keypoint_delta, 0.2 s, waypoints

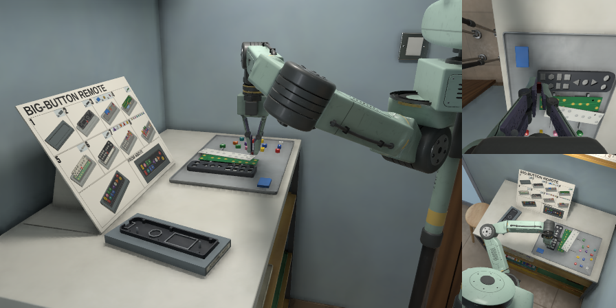R 63 327 967, 0 100 0, -97 0 24, 7. Camera 419, 0 34 94, 100 0 0

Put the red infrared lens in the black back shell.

R461497459493501498507501496
